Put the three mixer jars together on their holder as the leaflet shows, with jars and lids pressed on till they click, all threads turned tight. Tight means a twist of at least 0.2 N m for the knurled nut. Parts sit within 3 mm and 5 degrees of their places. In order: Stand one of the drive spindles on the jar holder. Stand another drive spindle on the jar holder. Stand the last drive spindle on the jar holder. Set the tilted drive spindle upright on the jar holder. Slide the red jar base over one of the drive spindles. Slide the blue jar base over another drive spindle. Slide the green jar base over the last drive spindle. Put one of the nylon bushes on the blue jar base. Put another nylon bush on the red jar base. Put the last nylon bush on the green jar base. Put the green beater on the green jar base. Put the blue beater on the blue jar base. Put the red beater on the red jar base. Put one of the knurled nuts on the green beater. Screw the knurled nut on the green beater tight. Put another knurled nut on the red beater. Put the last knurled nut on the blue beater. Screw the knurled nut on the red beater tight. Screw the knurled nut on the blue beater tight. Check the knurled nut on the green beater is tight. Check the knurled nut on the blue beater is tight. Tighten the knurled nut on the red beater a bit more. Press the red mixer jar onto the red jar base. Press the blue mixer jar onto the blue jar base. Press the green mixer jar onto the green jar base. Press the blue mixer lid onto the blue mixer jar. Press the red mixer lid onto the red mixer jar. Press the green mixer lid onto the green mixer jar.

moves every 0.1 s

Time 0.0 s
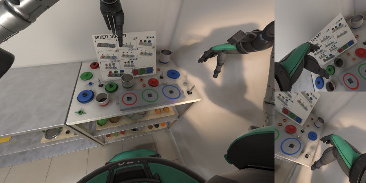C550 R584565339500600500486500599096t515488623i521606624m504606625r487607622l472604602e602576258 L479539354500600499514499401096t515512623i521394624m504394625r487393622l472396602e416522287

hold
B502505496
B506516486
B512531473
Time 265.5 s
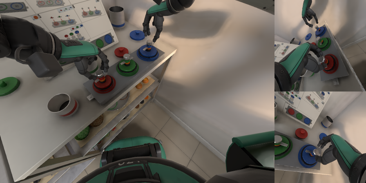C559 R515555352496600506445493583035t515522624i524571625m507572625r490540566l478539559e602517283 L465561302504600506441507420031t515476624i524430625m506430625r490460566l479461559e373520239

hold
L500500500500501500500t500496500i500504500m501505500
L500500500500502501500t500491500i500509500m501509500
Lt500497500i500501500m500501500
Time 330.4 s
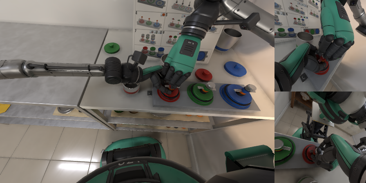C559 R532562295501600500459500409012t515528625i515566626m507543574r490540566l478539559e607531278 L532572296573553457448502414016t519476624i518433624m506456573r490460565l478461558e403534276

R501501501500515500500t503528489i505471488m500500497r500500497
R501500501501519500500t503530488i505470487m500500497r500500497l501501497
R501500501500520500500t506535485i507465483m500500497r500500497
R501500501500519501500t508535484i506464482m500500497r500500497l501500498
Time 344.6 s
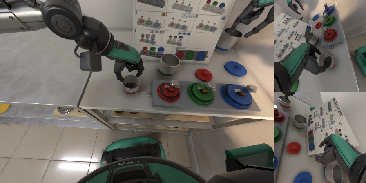C559 R600542342500600499419501559021t515522624i515572626m506543574r490541566l479539559e621524253 L493564302500600500407500464031t515485624i515422625m506456574r490460566l479461560e390517266

R528502532501530499500 L500499499
R526503534501530500500e497498509
R526504535501530500500e495498512
R526503535501531499500e494497515
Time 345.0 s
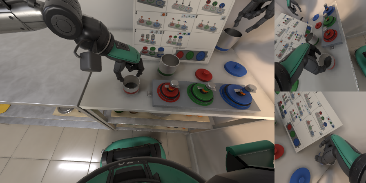C559 R612543356500600499452501588021t515522624i515572626m506543574r490541566l479539559e620523258 L493564302500600500407500464031t515485624i515422625m506456574r490460566l479461560e390516266

R526505535500531499500
R526504535501530499500
R525504535501530499500
R525504534501530499500
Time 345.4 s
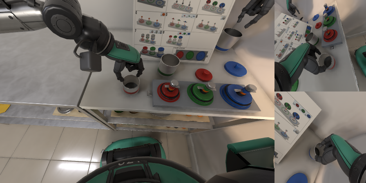C559 R624545370499600499495501600021t515522624i515572626m506543574r490541566l479539559e615523267 L493564302500600500407500464031t515485624i515422625m506456574r490460566l479461560e390516266

R522507531501528499500
R519510527501524499500
R512516519501516499500
R505519510500509499500
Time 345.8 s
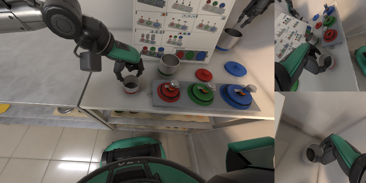C559 R631550380499600500525500597021t515522624i515572626m506543574r490541566l479539559e608522276 L493564301500600500407500464031t515485624i515422625m506456574r490460566l479461560e390516266

R501515504
R499508501
R499503500
hold
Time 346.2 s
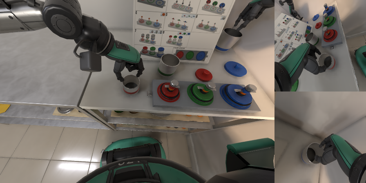C559 R631554380500600500526500596021t515522624i515572626m506543574r490541566l479539559e608524276 L493564302500600500407500464031t515485624i515422625m506456574r490460566l479461560e390516266

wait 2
Lt500506501i500492499m500499505r500500501
Lt499523500i502475496m499488524r499499515l500501504
Lt499538493i504463491m497454540r497477541l499494528
Lt500540485i506460484m498424529r496435544l494461544
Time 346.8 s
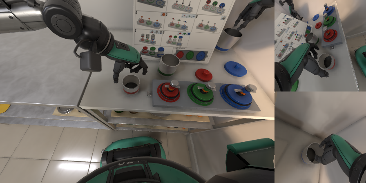C559 R631554380500600500526500597021t515522624i515572626m506543574r490541566l479539559e608524276 L493564302500600500407500464090t514515622i518390619m504429611r488449598l478460579e390516266

Lt499528484i503474487m499428507r497419522l491421522
Lt500515488i502486491r501441499l491424494
Lt501505494m500485494r502475492l495455478
Lt501502497m500496498r501487493l500487489
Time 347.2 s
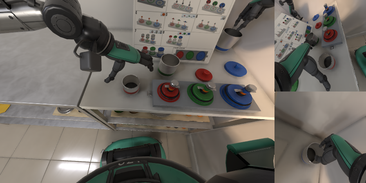C559 R631554380500600500526500597021t515522624i515572626m506543574r490541566l479539559e608524276 L493564302500600500407500464096t514536607i521370608m504371609r488377608l469378586e390516266

Lt501497503i501505504m500502503r500497501l502501501
L500500500500499500500t500490508i500511508m500508507r500506506l503508509
L500500500500498500500t500488509i500514510m500512510r500512509
Lt500489507i500512509m500513509r500513509l501508508
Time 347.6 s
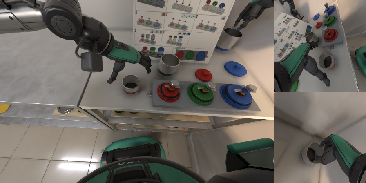C559 R631554380500600500526500597021t515522624i515572626m506543574r490541566l479539559e608524276 L493564302500600500407500462096t515526615i521382617m504380617r488382614l472384593e390516266

L500500499500499500500i500511507m500513508r500511508l500511508
Lt500496503i500512507m500513507r500512506l500511508
Lt500497502i500513505m500512504r500513503l500510506
L500500500t500496503i500509503m500511502r500506501l501507505
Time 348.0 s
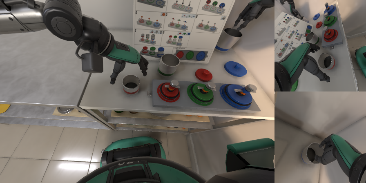C559 R631554380500600500526500597021t515522624i515572626m506543574r490541566l479539559e608524276 L493564301500600500408500462096t515519619i521398625m504396625r488397621l472397603e390516266

L500501500t500492504i500502501m500504500r500505500
L500502500500501500500t500490504i500502500m500503500l500499500
L500503500500503500500t500497500l500499500
L500503499t500491502i500508501m500504500l500501501
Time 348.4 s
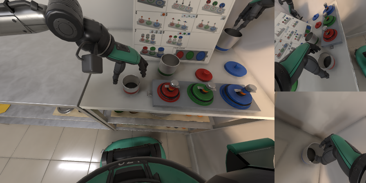C559 R631554380500600500526500597021t515522624i515572626m506543574r490541566l479539559e608524276 L493565302500600500407500464095t515511623i521401625m504401625r488400621l472398604e390517266

L500504499t500501500i501500500m500501500l500501500e501497500
L500505499t500496502i500498500l500502501e501497500
L500504499t500497500i500502500m500502500e500501500
R500500500 L500503499t501480503i499513502m500506501
